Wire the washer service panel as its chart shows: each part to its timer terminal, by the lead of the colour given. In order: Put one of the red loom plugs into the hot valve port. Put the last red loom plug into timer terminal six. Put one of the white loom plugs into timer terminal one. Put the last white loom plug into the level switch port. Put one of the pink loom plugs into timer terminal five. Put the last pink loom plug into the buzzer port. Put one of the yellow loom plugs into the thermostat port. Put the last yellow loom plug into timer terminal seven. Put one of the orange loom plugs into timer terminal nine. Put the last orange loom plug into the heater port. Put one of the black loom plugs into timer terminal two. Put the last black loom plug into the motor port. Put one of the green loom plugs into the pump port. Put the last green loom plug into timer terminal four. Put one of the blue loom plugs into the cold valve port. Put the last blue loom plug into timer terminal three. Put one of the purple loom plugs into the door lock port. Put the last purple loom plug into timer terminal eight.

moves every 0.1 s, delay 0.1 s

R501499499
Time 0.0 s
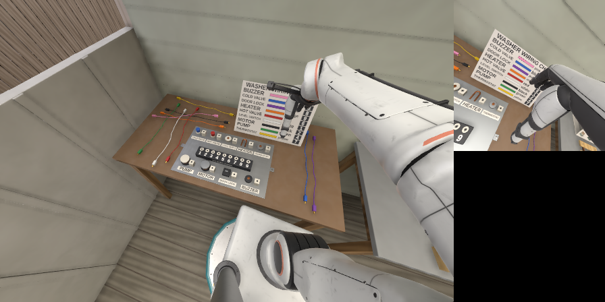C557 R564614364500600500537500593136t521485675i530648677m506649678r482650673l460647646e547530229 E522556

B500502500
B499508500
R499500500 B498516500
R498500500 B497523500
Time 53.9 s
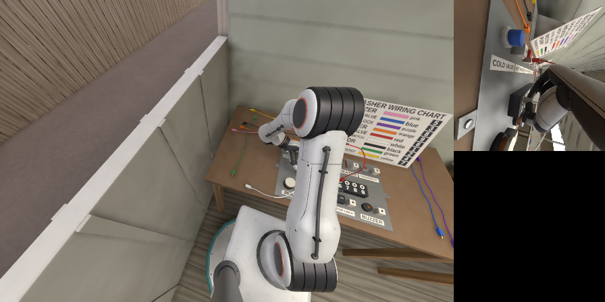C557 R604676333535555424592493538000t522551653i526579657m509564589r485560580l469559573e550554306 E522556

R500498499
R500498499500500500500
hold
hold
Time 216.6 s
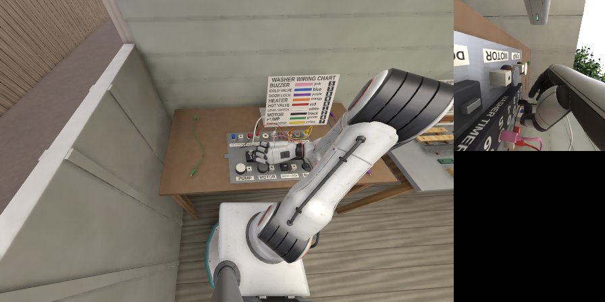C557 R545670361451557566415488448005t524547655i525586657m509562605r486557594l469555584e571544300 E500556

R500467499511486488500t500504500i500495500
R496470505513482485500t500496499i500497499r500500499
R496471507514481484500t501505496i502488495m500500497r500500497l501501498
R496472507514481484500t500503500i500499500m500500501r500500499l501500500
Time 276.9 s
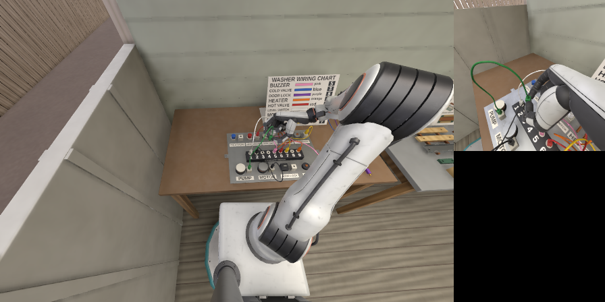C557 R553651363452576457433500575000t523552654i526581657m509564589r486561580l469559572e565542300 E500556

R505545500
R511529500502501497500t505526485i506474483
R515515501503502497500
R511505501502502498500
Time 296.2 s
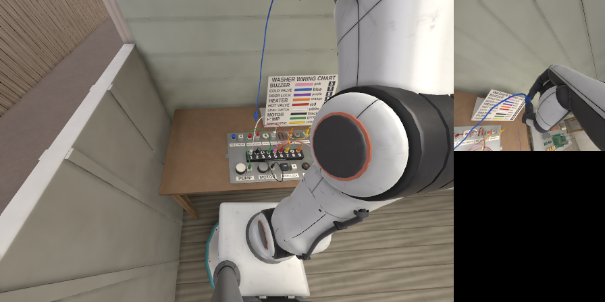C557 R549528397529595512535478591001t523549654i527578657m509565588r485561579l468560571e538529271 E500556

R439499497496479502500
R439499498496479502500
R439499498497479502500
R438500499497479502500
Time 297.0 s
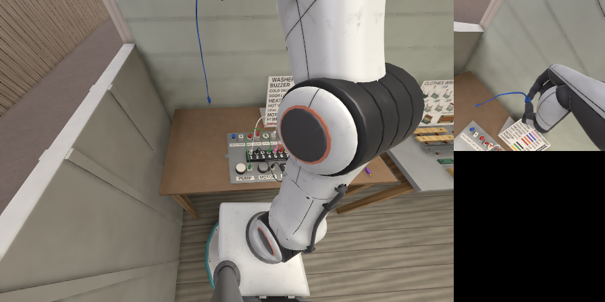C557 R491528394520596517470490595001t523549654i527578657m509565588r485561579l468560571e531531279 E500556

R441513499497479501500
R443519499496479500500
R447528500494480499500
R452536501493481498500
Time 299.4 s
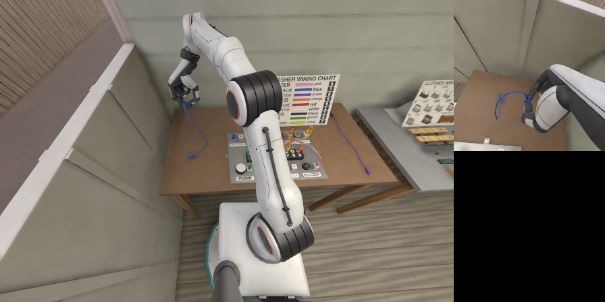C557 R457622393524592469407531519001t525549655i527578657m509565587r486562578l468560571e516553317 E500556

hold
Rm500499502r500500501l501499501
hold
hold
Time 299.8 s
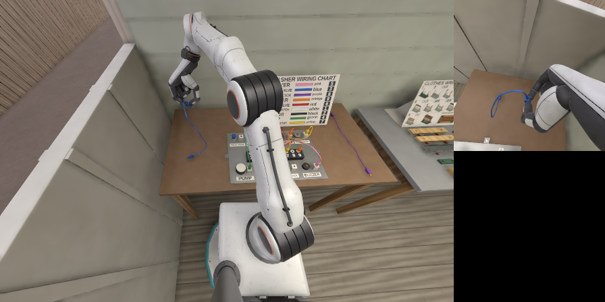C557 R457621394524592469407531519001t525549655i526578657m509564588r485562579l468560571e516553317 E500556

hold
R522516500495500503500
R543533502490501506500
R557536504488503508500t502516492i503486492l501500501
R558528502490505509500t503519490i504483490
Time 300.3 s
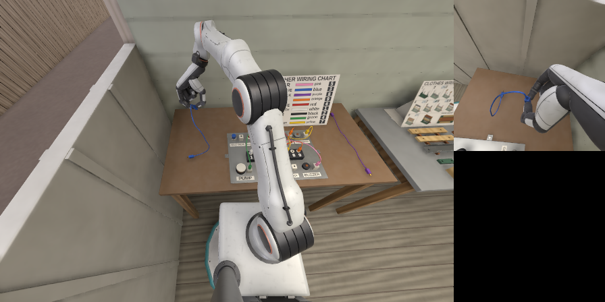C557 R466629394521590462406529517001t525549655i526578657m509564588r486562579l468560571e520554319 E500556

R560523501492507510500t503521489i504481489
R561522501493508510500t504524487i505479486r500499500
R561524501494508510500t504526485i505476484
R560528500494509510500t504528484i506475483
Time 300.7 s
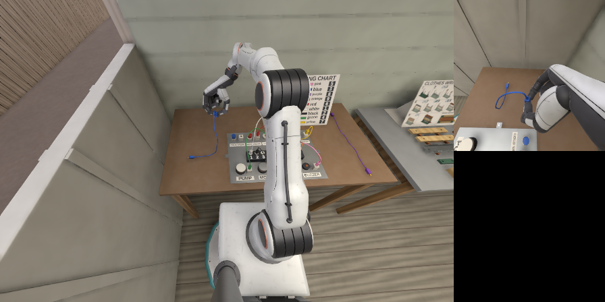C557 R491640394502586450404517524001t525549655i526578657m509564588r486562579l469560572e533555323 E500556

R556533499494510510500
R551537498494509509500
R541540498495507507500
R528539499497505505500
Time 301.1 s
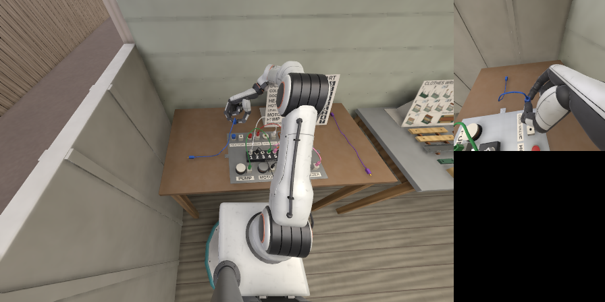C557 R512652394483581444407505535001t525549655i526578657m509564589r486561579l469560572e548561328 E500556

R516538499499503503500
R509535498
R503521498
hold
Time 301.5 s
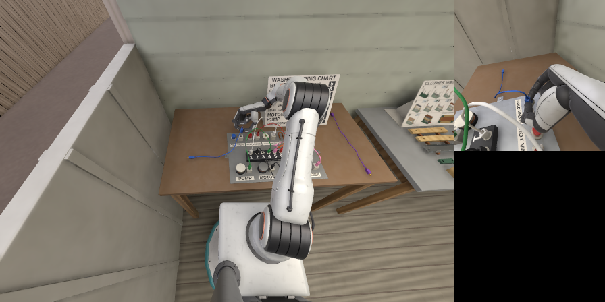C557 R522671393473577442409499542001t525549655i526578657m509564589r486561579l469560572e554570334 E500556

R500498500
Rt503524487i505478486r500501499l500500499
R500500499500500500500t502520489i504482489m500501498r500501497l500501498
R499503500501500502500t502516492i503486492m500501497
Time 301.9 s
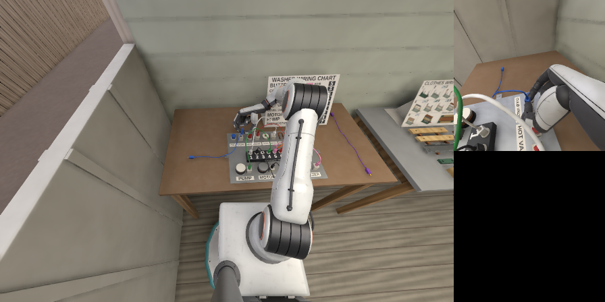C557 R523673394474577442409500541001t525549655i526578657m509564589r486561579l468559572e554571335 E500556

R498506500501500504500t501513494i502488494m500501499r499501499
R499506500501500503500m500500501r499500501l501500501
R500505500
R500504499m500499501l501499501
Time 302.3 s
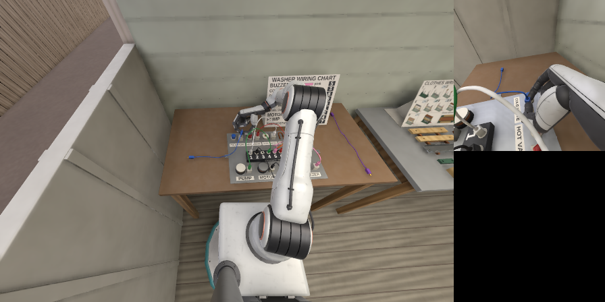C557 R522675394471577443409496541001t524549655i526578657m509565587r485562578l468560570e555573336 E500556

R500505499m500499501l501499501
Rt503514493i503487493
R501503498500500500500t502517492i503484491m500500501
Rt503520490i504482489
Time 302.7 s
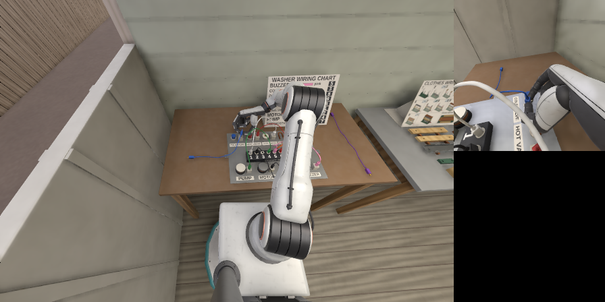C557 R522676394471577443409496541001t524549654i526578657m509564588r485562579l468559572e555574336 E500556

R500503498t503523488i504480487
R500504498t504526486i506476485
R501507498t504527485i506475484
R501510497
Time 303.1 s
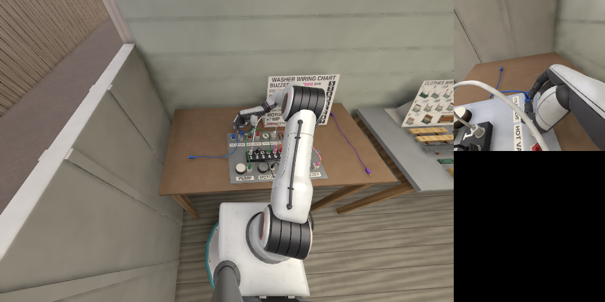C557 R522676395470577443409496542001t524549654i526578657m509564589r485562579l468559572e555574336 E500556

R501514496i506474483
R501511496
R502510496
R502510496
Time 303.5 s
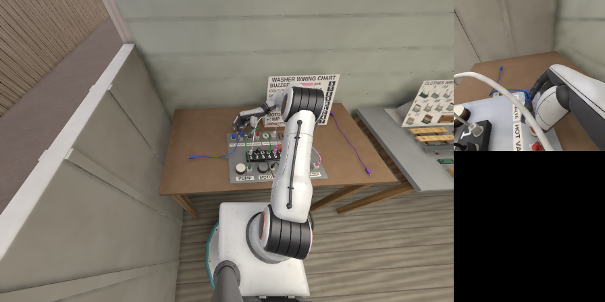C557 R522678394470577443409495542001t525549654i526578657m509564589r485562579l468559572e556575337 E500556

R501509496
hold
hold
R501503498
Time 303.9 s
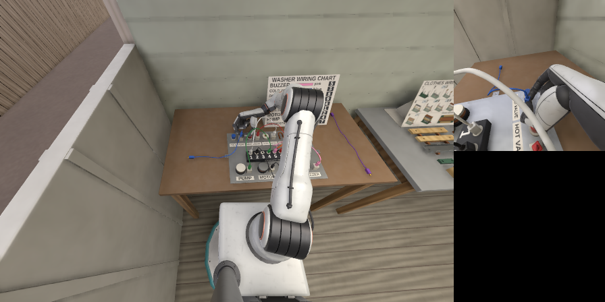C557 R522679395470577443409495542001t526549654i526579657m509564589r485562579l468559572e556575337 E500556

R500499499
R500497499
hold
Rt502523488i505477485m500500499
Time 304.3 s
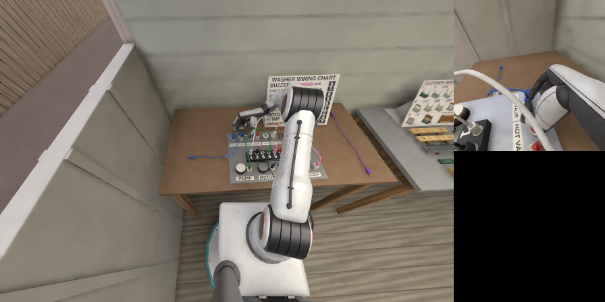C557 R522679394471577443409496541001t526549654i526578657m509564589r485562579l468559572e555575337 E500556

Rt502522489i505479486
Rt502524487i505476484
Rt503527485i506474482m500500501
Rt502521489i504480487
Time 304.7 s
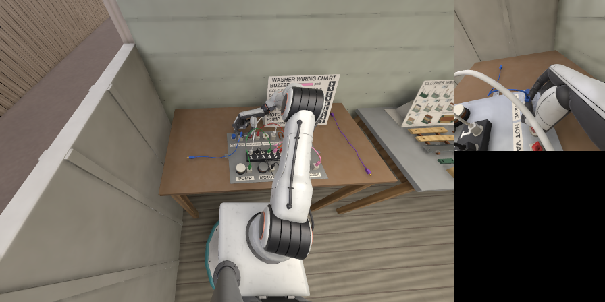C557 R522679394471577443409496541001t525549654i526578657m509564588r485562579l468559572e555575337 E500556

Rt501507497i501493496m500501500
Rt500499500i499500500m500500499l500500501
Rt500498500i499501500l500500501
Rt500498500i500502500l501500500
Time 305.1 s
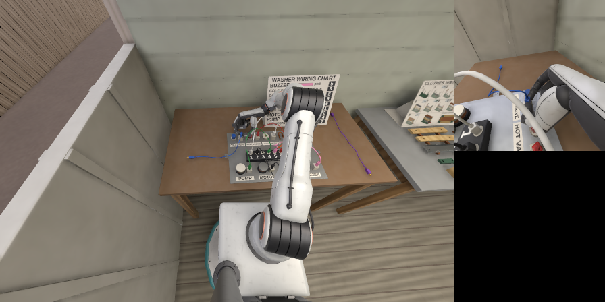C557 R522679394470577443409496541003t525548655i526579658m509564588r485562579l468559572e555575337 E500556

Rt501498499i500502499l501500500
Rt500495500i499507499m500499503r500499502l501499501
Rt499490500i498512499m500498509r501495505l500500504
Rt498489500i498514499m500497511r501497508l501498505
Rt499494500m500498510r500499505l502497508
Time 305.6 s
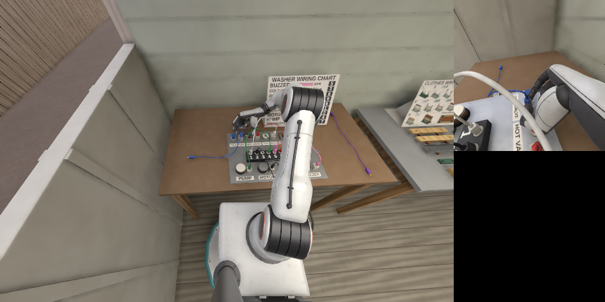C557 R522679394470577443409496541013t525541654i525588657m509563592r485559581l468559574e555575337 E500556

Rt500499500m500500508r500502506l501498505
Rr500501505l500501504
Rt500501500m500501503r500500503l501500502
Ri500499500r500499502l501500502
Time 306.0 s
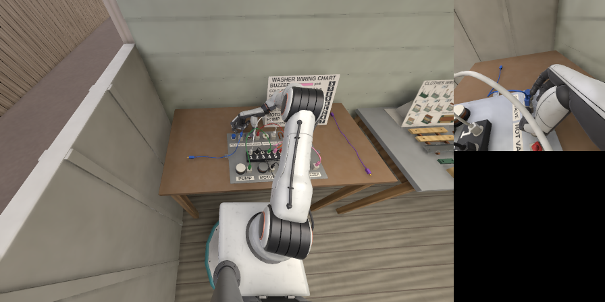C557 R522679394470577443409496541022t524536654i524597656m509561603r486559589l469556581e555575337 E500556

Rr500499502
Rr500499502l500499502
Rr500499502
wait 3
R499500499
hold
hold
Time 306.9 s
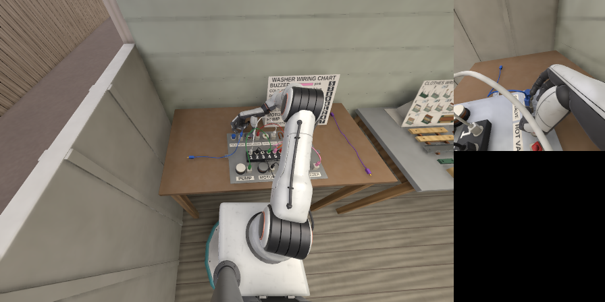C557 R522679394470577443409496541021t524536654i524596656m509562605r486557594l469555584e555575337 E500556

hold
R505488497
R511476495
R516465492l501500500
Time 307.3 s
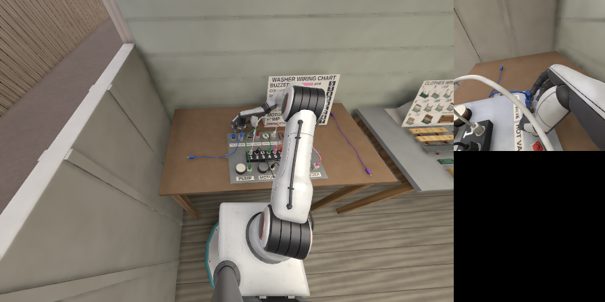C557 R523676393471577443409496541021t524536654i524596656m509562605r486557594l469555584e556574336 E500556

R517459488499501500500
R519452484496504499500
R520449481493508498500
R519453482488514497500
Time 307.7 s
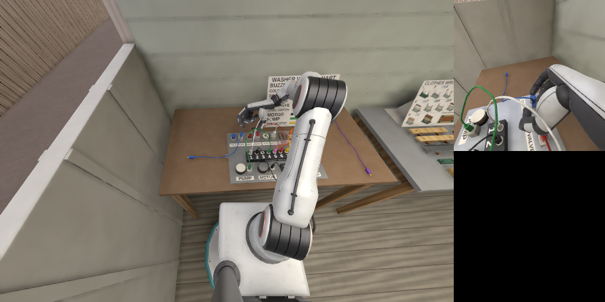C557 R531657388468576443411498546021t524536654i524596656m509562605r486557594l470555584e558563328 E500556

R516457484484519496500
R511459485482521496500
R504459486481521497500
R496460488480520497500
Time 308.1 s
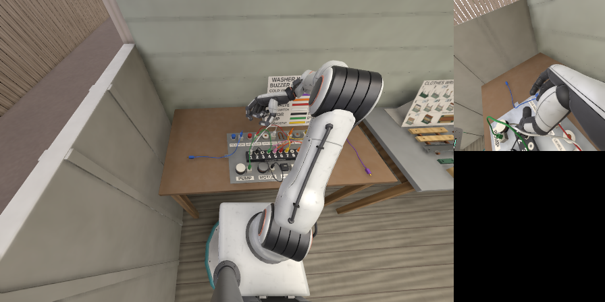C557 R536638381454564438429516569021t524536654i524596656m509562605r486557594l470555584e559550315 E500556

R488464491480519497500
R479469492479518497500
R473475492477516498500
R469484492476514499500
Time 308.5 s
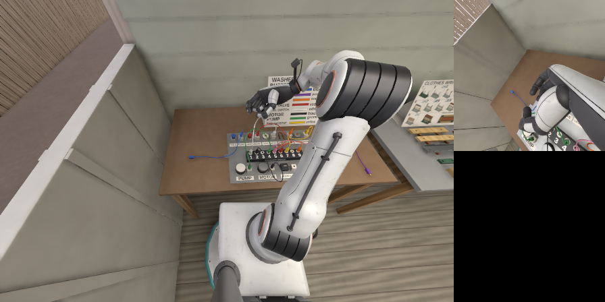C557 R528622378438546436452542577021t524536654i524596656m509562605r486557594l470555584e556541304 E500556

R468491493476513499500
R467496492475513499500
R468499492475513498500
R469500492476513497500
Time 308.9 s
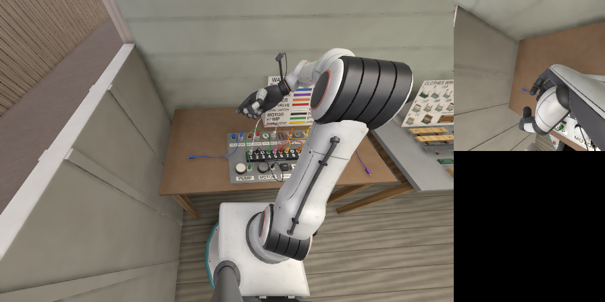C557 R514617375426523437468571564021t524536654i524596656m509562605r486557594l470555584e551539300 E500556

R469501492476512497500
R469502491475512496500
R469501491475512495500
R468500490476512494500
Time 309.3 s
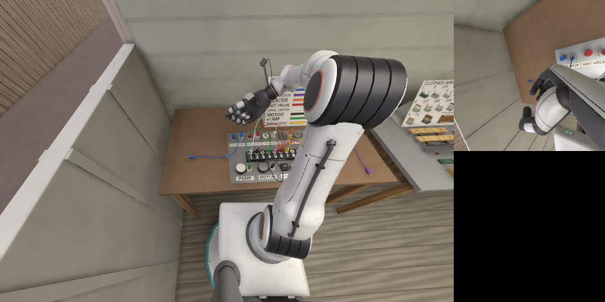C557 R499617372415505447483592537021t524536654i524596656m509562605r486557594l470555584e547538299 E500556

R468501490476511494500
R467500490476511493500
R466499490476511491500
R464499489477511490500
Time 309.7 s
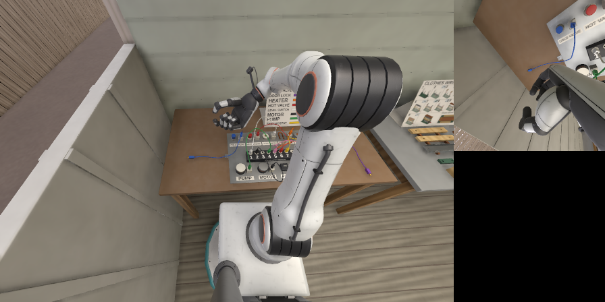C557 R484617369407498463497600502021t524536654i524596656m509562605r486557594l470555584e542536296 E500556

R464500489477511490500
R464502490477510489500
R464506490477510489500
R467511491477510488500
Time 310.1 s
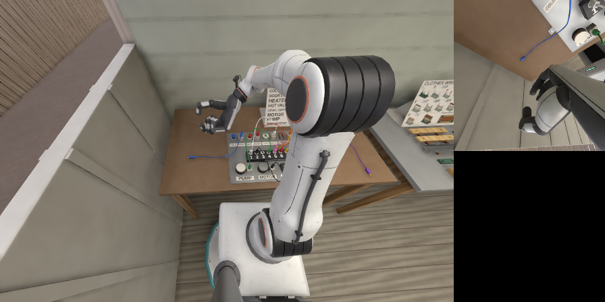C557 R467618365402503479510594466021t524536654i524596656m509562605r486557594l470555584e537535293 E500556

R471516492477510488500
R477521493478511488500
R482526494478511487500
R487528495478511487500
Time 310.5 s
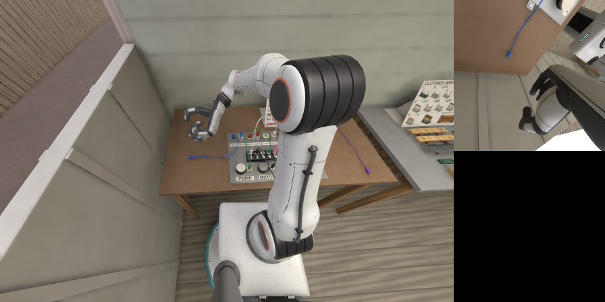C557 R456626363402515491517576438021t524536654i524596656m509562605r486557594l470555584e532537297 E500556

R490530496478511487500
R491531496479512487500
R491532497480512486500
R491535497479511485500
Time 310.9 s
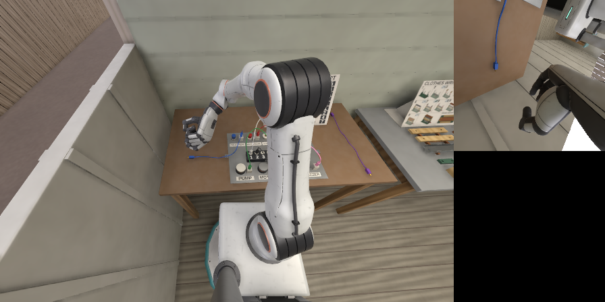C557 R450642362407536501516543411021t524536654i524596656m509562605r486557594l470555584e527541305 E500556

R490537498479511485500
R491539498480511485500
R493541498482510485500
R499542498487507489500
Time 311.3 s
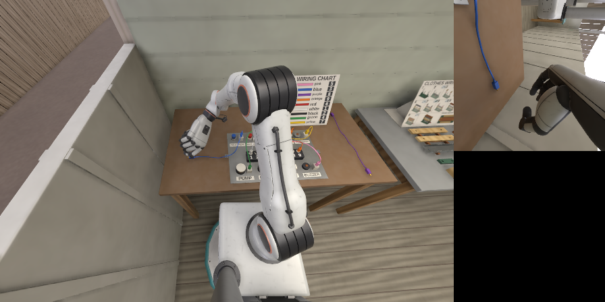C557 R446658361417555501508514401021t524536654i524596656m509562605r486557594l470555584e521550315 E500556

R505540498493504494500
R509533499
R509524499
R506513499501501500500
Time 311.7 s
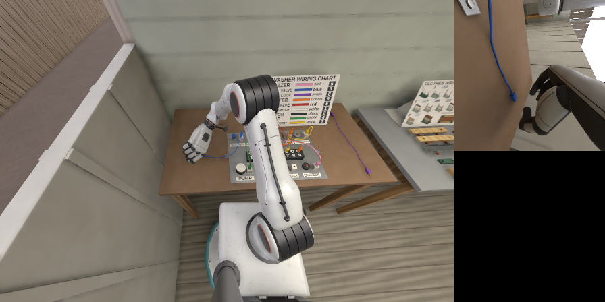C557 R448678360424564498502499400021t524536654i524596656m509562605r486557594l470555584e517560324 E500556

R503503499
hold
hold
hold
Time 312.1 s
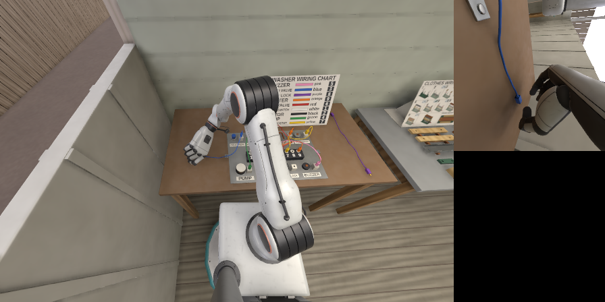C557 R449680360424565499501500400021t524536654i524596656m509562605r486557594l470555584e518561325 E500556

hold
R501506500t501505500i501495500
R501512500
R501514500t500504500i500495500
R501513500t500502500i500495500
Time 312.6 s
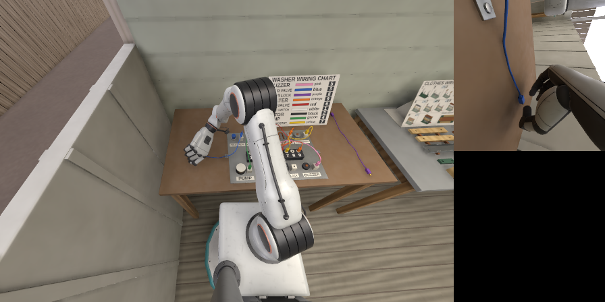C557 R448682361424565499502500400017t524539654i524593656m509562605r486557594l470555584e517563327 E500556

R501511500
R501507499t500502500i501495500
R501503499t500503500i501495500
hold
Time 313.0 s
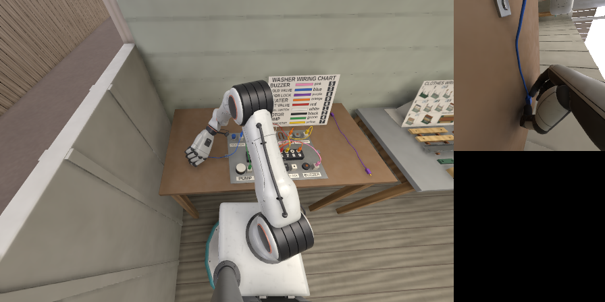C557 R448688361423564499501500400011t524542654i525588656m509562605r486557594l470555584e516566329 E500556

Rt501504500i501495500
Rt501504500i501495500
Rt500504500i500495500
Rt500504500i500494500
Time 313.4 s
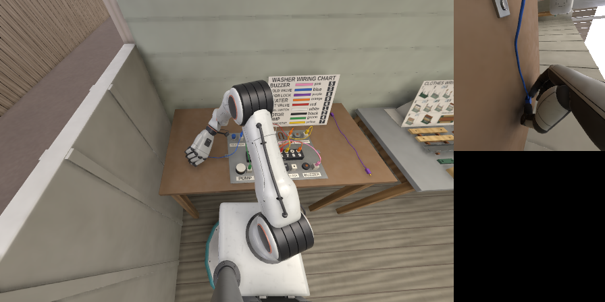C557 R448688361424565499501500400006t524546654i525585657m509562605r486557594l470555584e516566329 E500556

Ri501494500
R501502500t500503500
R501499500t500499500i500498499
R501494500t501509496i502489494m500500498r500500498l500500498
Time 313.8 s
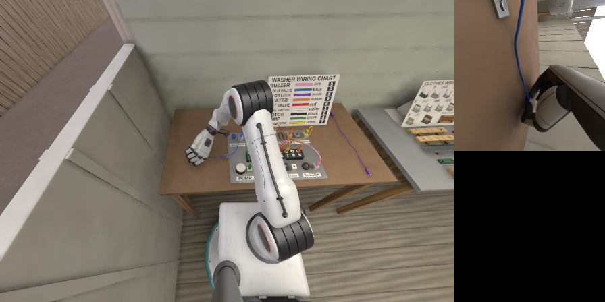C557 R448687361424565499501499400001t524550655i525583658m509562605r486557594l470555584e516565329 E500556

R500486500t503519490i504481488m500500495r500500496l500500496
R501480499t503521489i504480488r500500496l501501496
R501485499t502517492i503484491m500500495r500500496l501501496
Rt502512495i502488494m500500496r500500496l501501496
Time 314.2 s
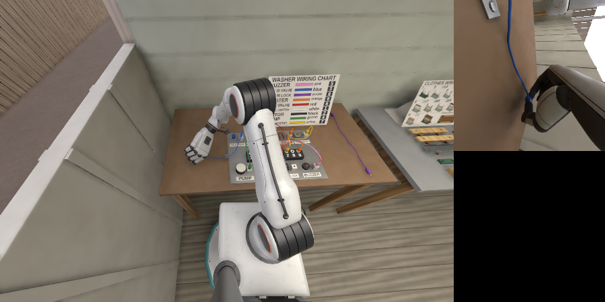C557 R448684361424565499501500400000t524551654i526580656m509562601r486557591l470556581e517562326 E500556

R500499499m500500496r500501496
Rm500500496r500501496l500501497
Rm500500496r499501496l500501497
Rm500500496r499501496l500501497
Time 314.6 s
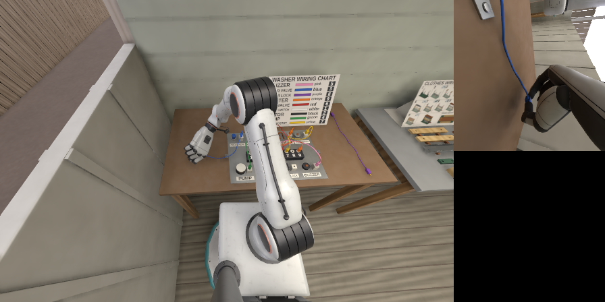C557 R448681361424565499502500400000t524551654i527580657m509562595r486558585l470557576e517562326 E500556

Rm500501496l500501497
R502498499r500502498l500501498
Rm500502498r500502498l500501499
hold
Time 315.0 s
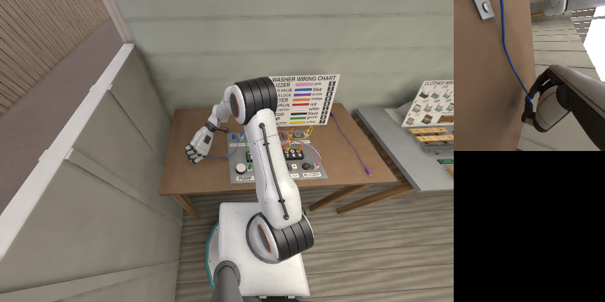C557 R448681361424565499502500400000t524551654i527580657m509563590r486559581l469559573e517562326 E500556

hold
R502488499
R504475498502499502500
R513466498506498505500t502513494i502487493r499501499
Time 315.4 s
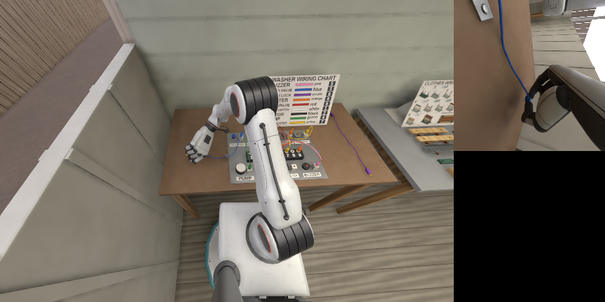C557 R449680361424565499501500400000t524551654i527580657m509564589r486560580l469559572e518561325 E500556

R522463498511496509500
R528460498516495513500t503516492i503484491
R530461497519493515500t503519491i503482490
R529462497521492515500t503521489i502480487
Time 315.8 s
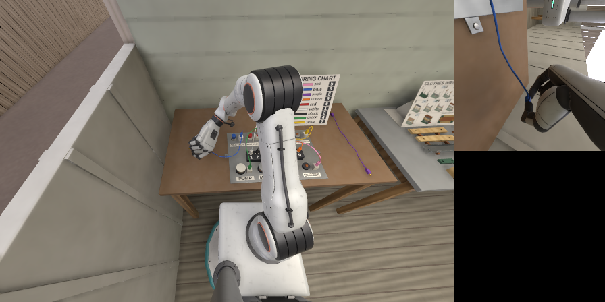C557 R456663361416554505505517402000t524551654i528580657m509564589r485561579l469559572e526549315 E500556

R527465498521492514500t503523487i500477485
R526467499522492513500t504526486i501475484
R524469499523491513500
R522470499523491511500
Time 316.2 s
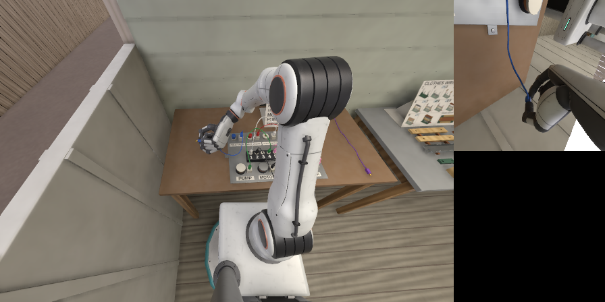C557 R468646361405531509508550414000t523552654i527581657m509564589r485561579l469559572e535539302 E500556

R522471500524491510500i505474483
R521472500524491510500
R520473500524491509500
R519473501525491507500
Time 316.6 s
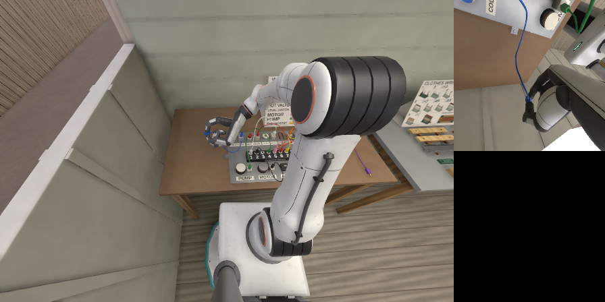C557 R477633360401513503508578438000t522552654i526581657m509564589r485561579l469559572e539534291 E500556

R519474501525491506500
R519475500524490505500
R520476501524490505500t508526485
R522477501525491504500
